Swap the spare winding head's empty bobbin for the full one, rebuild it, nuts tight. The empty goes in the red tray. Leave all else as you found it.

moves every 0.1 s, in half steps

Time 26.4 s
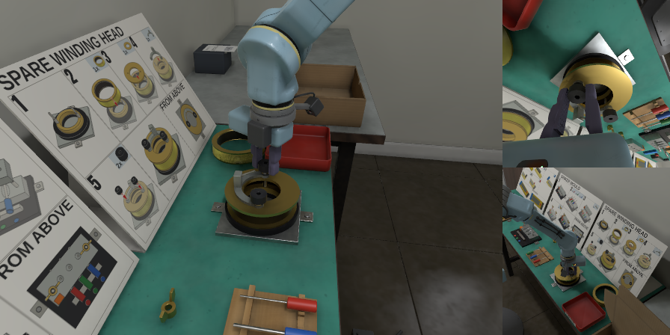C534 R509581370500600501581500442024e560475339

R504498504499458501500
hold
hold
R504498499499502499510
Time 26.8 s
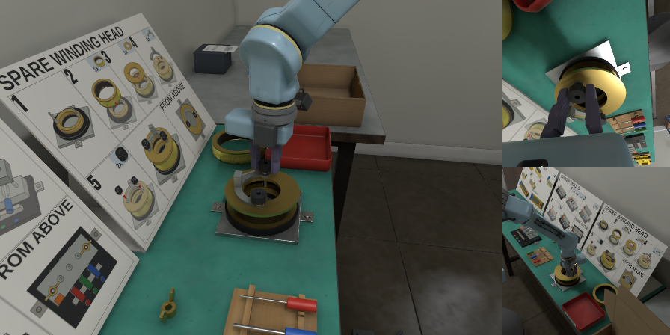C534 R509581370500600500591501459024e562475340

R506500497499506499507
R503500494500532500500
R497500491500564500500
R492500489500588500500
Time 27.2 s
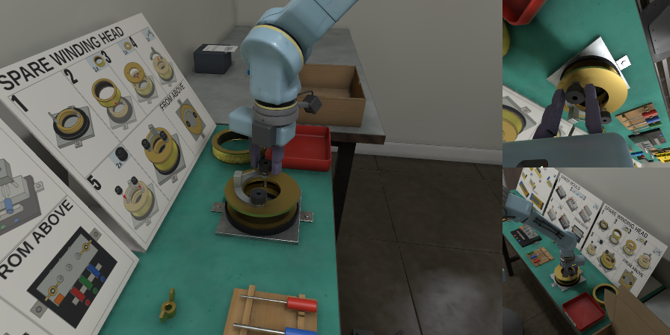C534 R509581369500600500578500438031e560474338

R489502491500604500500
R486500494500610500500e468492479
R486500494500612500500e468494479
R486500497500610500500
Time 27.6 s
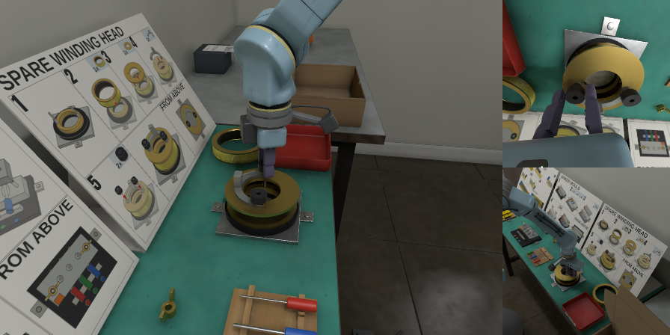C534 R507581367500600500508500400031e553472333

R484500501501610499500
R486500506500612497500
R486500508499612499500
R490500513500610500500
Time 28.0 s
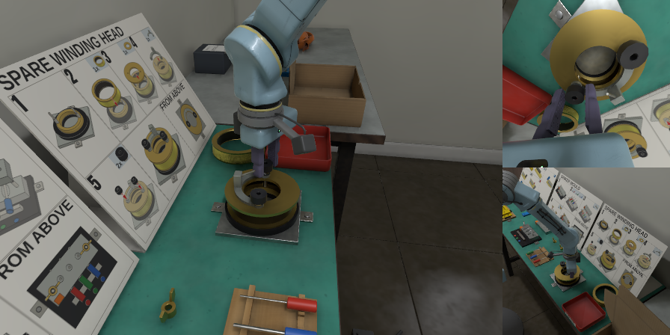C534 R503581368500600500430500429031e544472328

R493500513501610499500
R496500513501610499500
R497500514500610500500
R501500516500610500500e475508488
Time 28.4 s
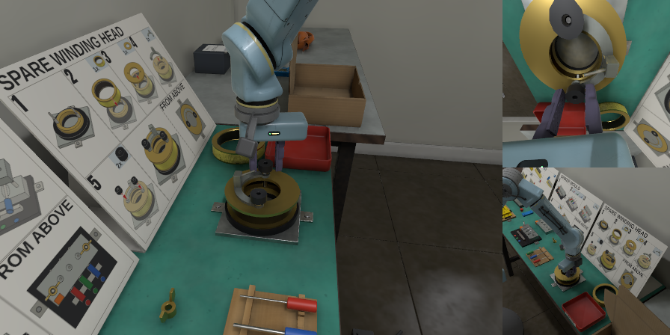C534 R502581371500600500400500495031e536473324

R504502513499608499500
R507500513499612499500
R508500511501612499500
R511500509501610499500
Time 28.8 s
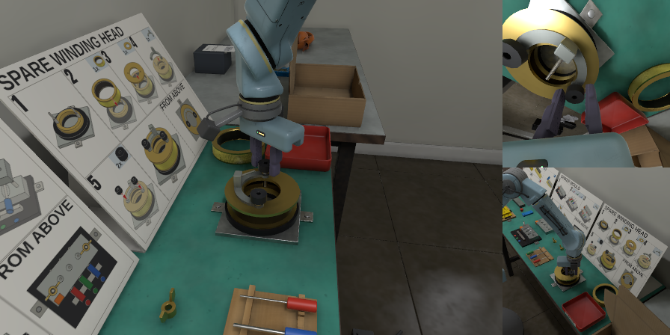C534 R504581374500600500438500578031e530474320

R514500506500610500500
R516500504500612500500
R514500500500612500500
R513500496500610500500e473508479
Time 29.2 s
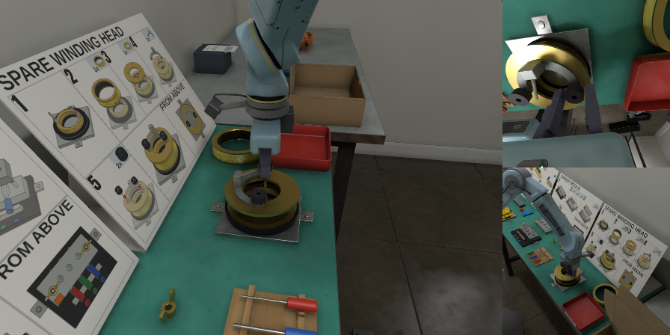C534 R507581375500600500518500598031e523476315

R514502494499608499500
R510502493499594499500
R506500492501576499500
R503500494501542499500
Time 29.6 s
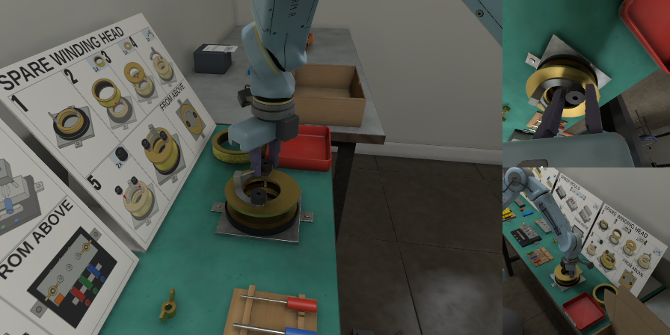C534 R509581374500600500578500562031e517479310

R501500499
hold
hold
R499500499500498500469
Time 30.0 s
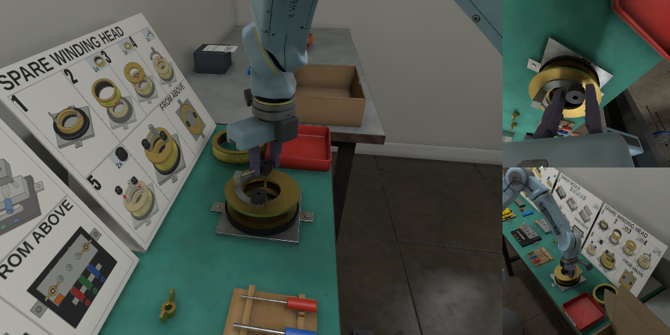C534 R509581373500600500582500557031e516479309

R497500497500494500500
R496500501500470500500
R496500504499438501500
R493500504499412501500
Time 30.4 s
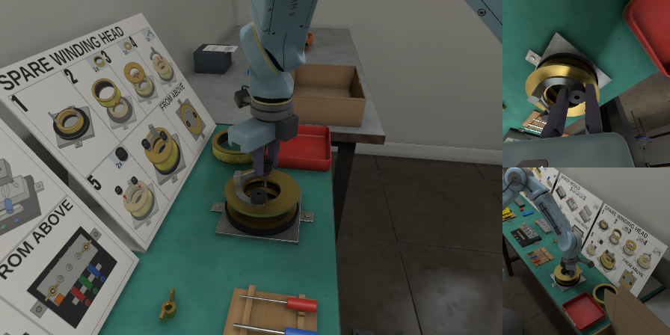C534 R508581374500600500566500576024e518478311

R491498506501396501500
R489498503500390503500
R489498500499388501500e541486530
R490498499499390501500
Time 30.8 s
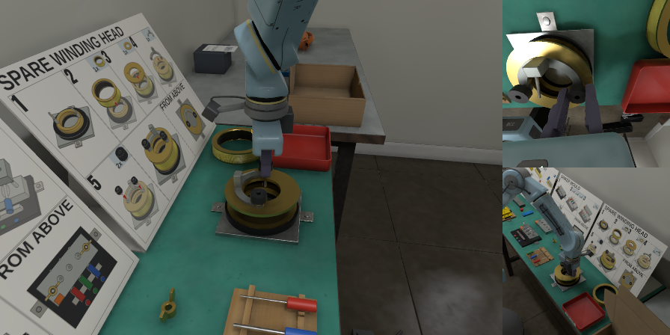C534 R506581374500600500489500599024e526475316

R490498496499390501500
R490496493499388501500
R492496491499388501500
R493496490499388501500
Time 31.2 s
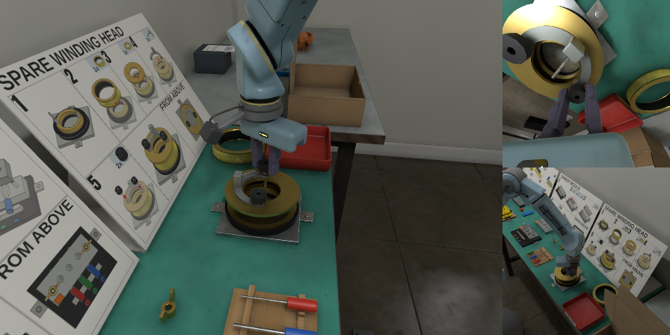C534 R504581373500600501419500558024e532473321

R497496489499390501500
R499496487499390501500
R502494487499388501500
R503494489499388501500e539494523
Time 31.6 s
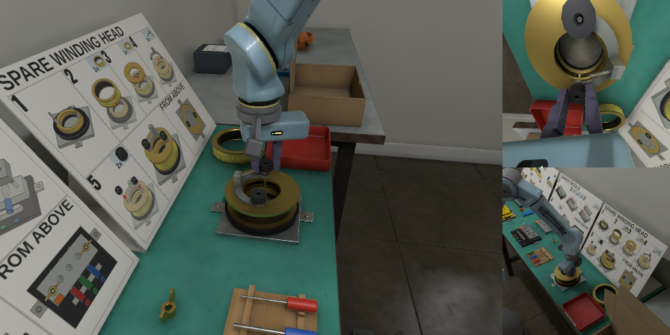C534 R503581371500600501403500476024e539472325

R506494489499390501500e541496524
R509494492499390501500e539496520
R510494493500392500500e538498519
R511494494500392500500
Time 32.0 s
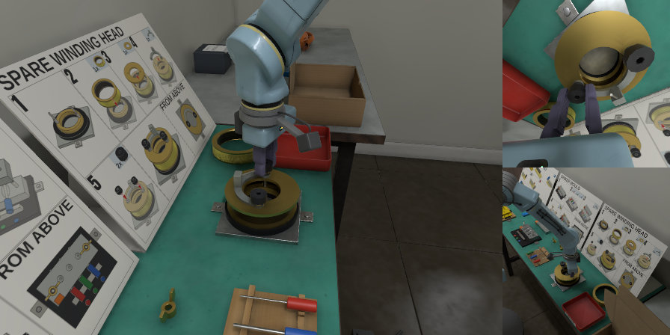C534 R505581369500600500453500412024e547472330

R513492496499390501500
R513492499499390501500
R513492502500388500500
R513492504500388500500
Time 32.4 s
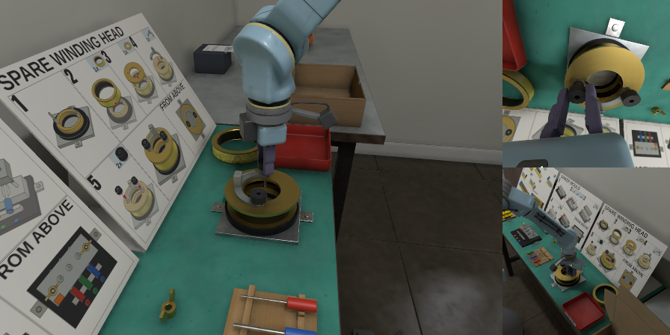C534 R507579368500600501536501407024e556472334

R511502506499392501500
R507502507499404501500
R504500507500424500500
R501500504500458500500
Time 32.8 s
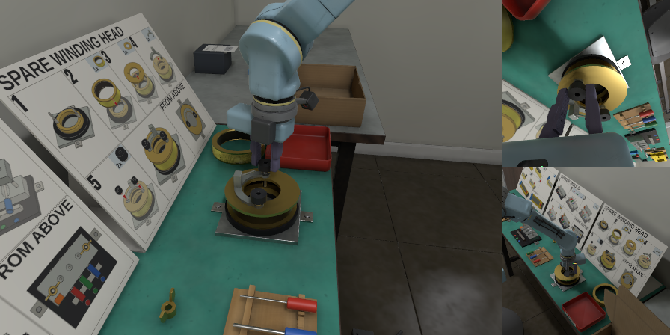C534 R509579370500600500588500453025e562474339

hold
hold
R500494500500498500500
R503484500500500500500
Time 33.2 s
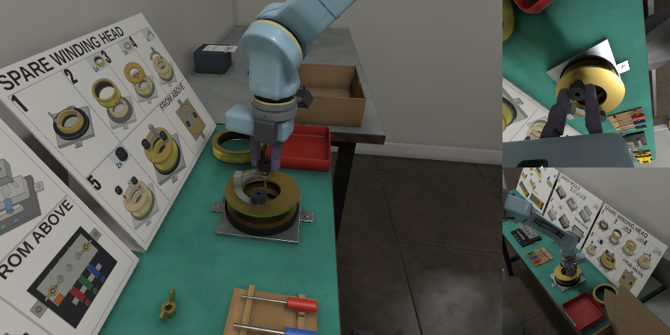C534 R509579370500600500590500457024e562475339

R516460504500510500500
R531436512500520500500
R559436523503532500500e547464473
R570476529500538500500e547480488
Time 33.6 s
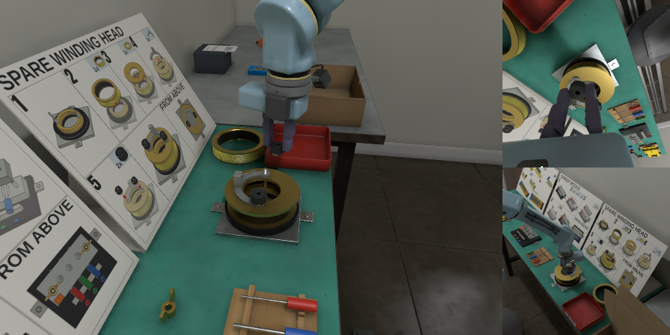C534 R516570373499600501584501445024e568469335

R569518530499540499500
R562542526499540499500
R538564516500534500500
R518576507500528500500
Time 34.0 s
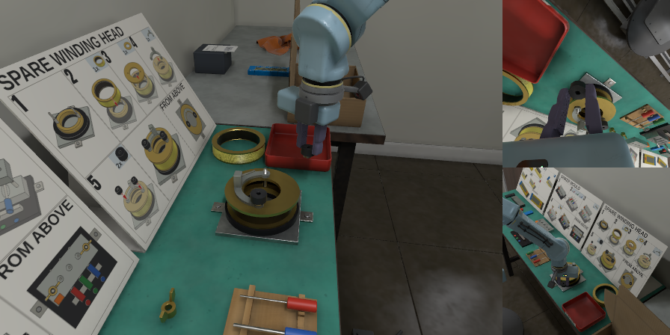C534 R529578378500600500564500423024e572471338

R506578503
R503576500500504500500
R500560497
R499538499
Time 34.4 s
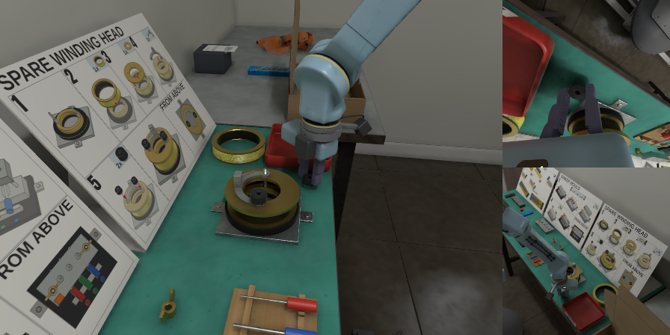C534 R529594378500600499559500419024e568479345

R500520503
hold
hold
R501512501
R501506501499500499510
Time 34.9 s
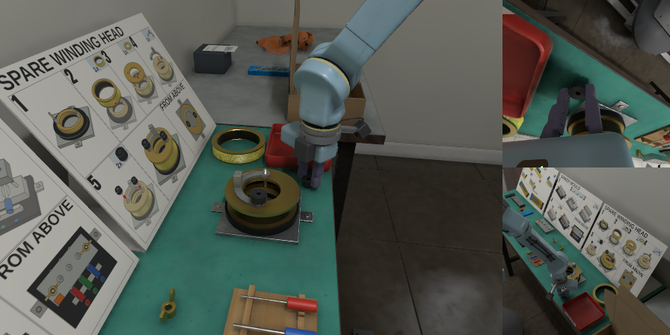C534 R529594378499600500559501419024e568479345

R501504501499500499507
hold
hold
hold
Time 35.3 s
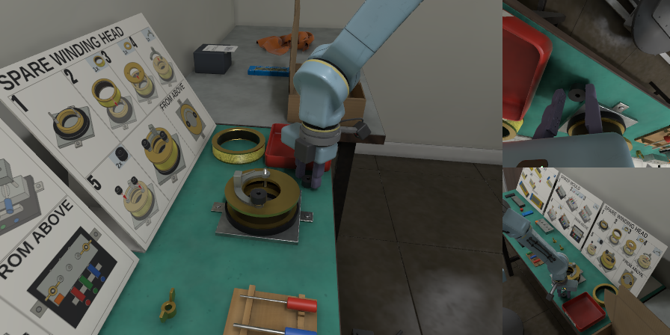C534 R529595378500600500559500419031e568480345

R501492499
R503482497
R503462497
R500444497500506500500
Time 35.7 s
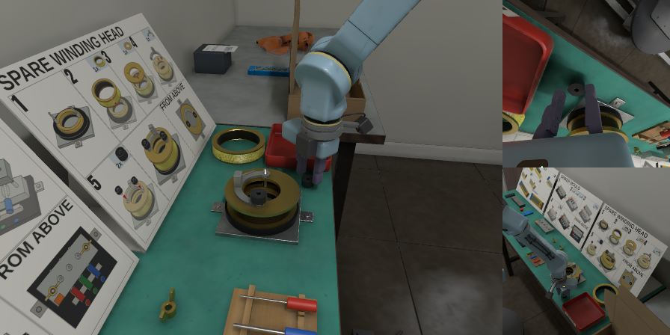C534 R530590378500600500559500419031e569477343

R494438494500536500500
R486444491501570499500
R479456487501592499500
R475464483500600500500
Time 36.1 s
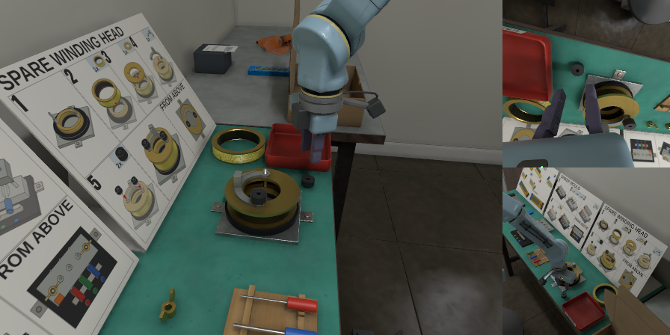C534 R528579376500600500526500404031e566469334

R472472483499602499500e468482467
R470478484499602499500
R468480484500604500500
R469484483501604499500
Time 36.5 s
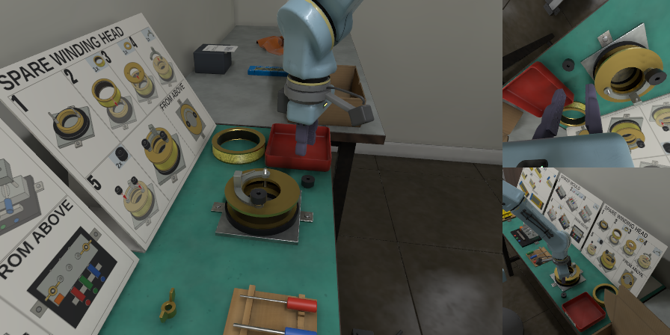C534 R520573372499600500442500419031e558465326

R470488484500602497500
R469492486499604499500
R472496486500604500500
R476496487500604500500
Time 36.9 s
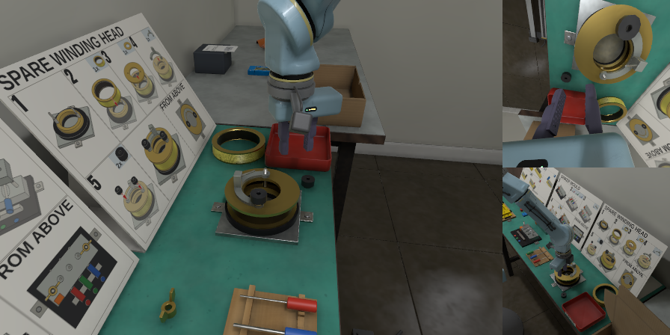C534 R515571369500600500403500474031e549464320

R477498486500604500500
R480500486501600499500
R483500486500604497500e468500476
R486500483499604499500
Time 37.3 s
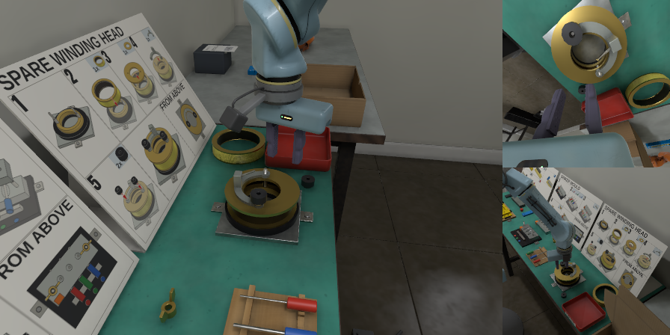C534 R509570365500600500419500559031e541464314

R487502482500604500500
R487502479500604500500
R492500477500602500500
R492502474500600500500
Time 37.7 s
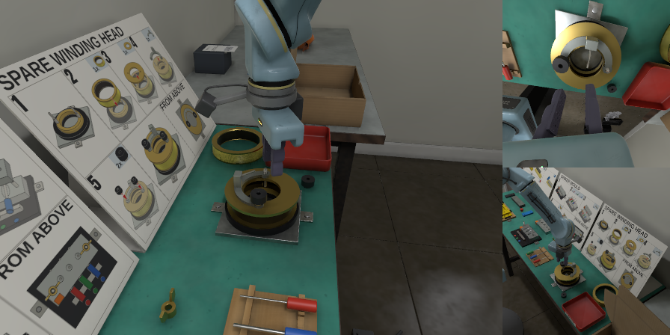C534 R507570361500600500485500599031e533464307

R489512469500594500500
R486526469500582500500
R492544480500548500500
R496556493500516500500
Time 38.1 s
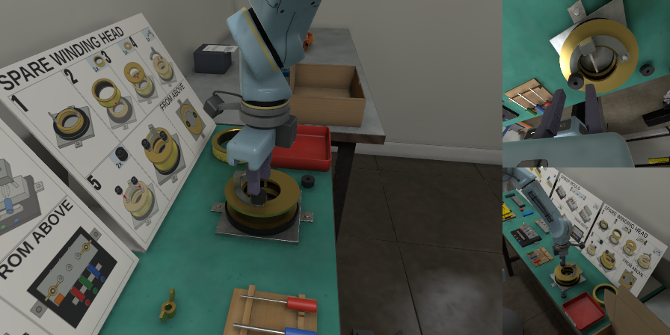C534 R504576355499600500541500591031e525467301

R499542496
R497518494500498500469
hold
hold
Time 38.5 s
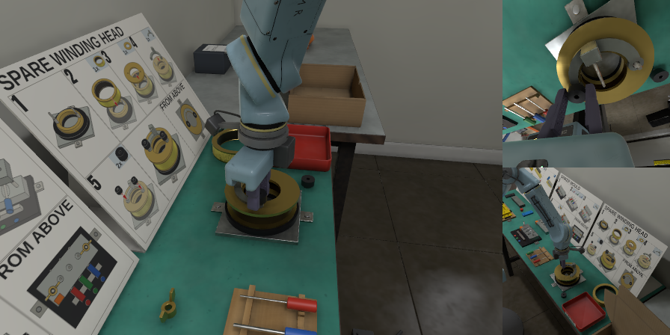C534 R504582354500600500542500591025e523470303

R500500500
hold
hold
hold
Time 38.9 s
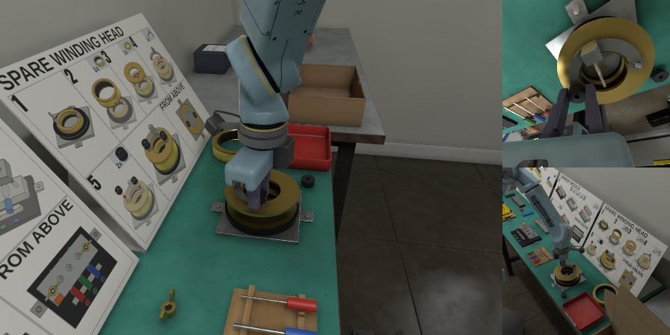C534 R504582354500600500542500591024e523470303

hold
R497500500500470500500
R494500503500436500500e521494521
R490500501500410500500
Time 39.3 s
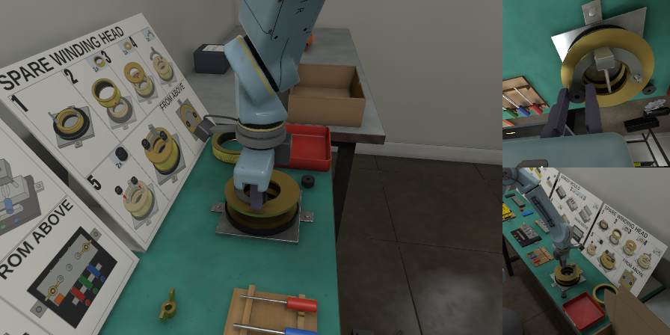C534 R503582355500600500511500599024e525469305

R489500500500394500500
R489500497499390501500
R489500494499388501500
R492500491499388501500
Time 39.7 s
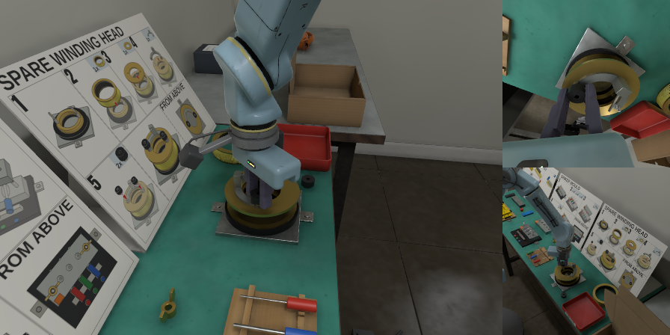C534 R501582354500600500433500575024e530468310

R493500490499388501500e534496529
R494500489499388501500
R497500489499390501500
R500500489499390501500
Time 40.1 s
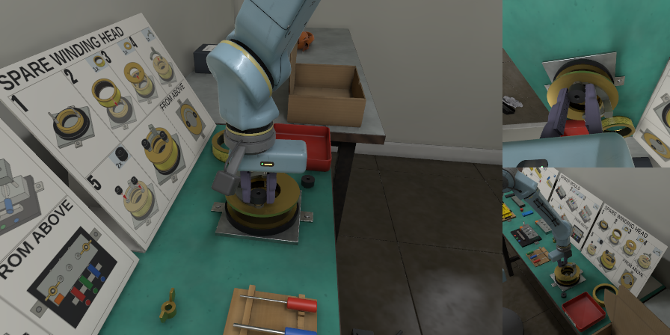C534 R500582352500600501400500498024e537467316

R502500487499390501500
R506500489499392501500
R507498490499390501500
R510498490499390501500
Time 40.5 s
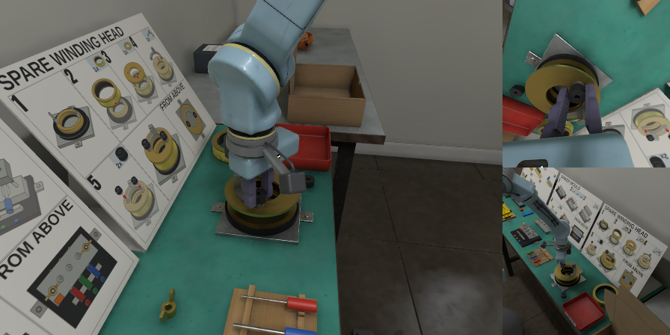C534 R500582350500600501427500432024e542467320

R511498492497390500500e537502531
R513498496497388500500e539504534
R514498497497388500500e537506531
R514498500499390501500e538508530
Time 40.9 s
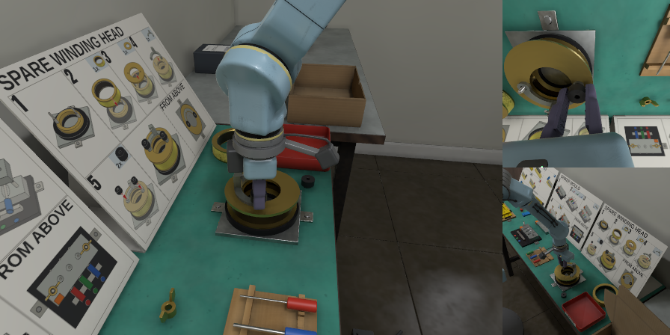C534 R503581349500600501514501401024e550468326

R514498503499390501500
R511498506497390500500
R511498509497390500500
R508498509499392501500
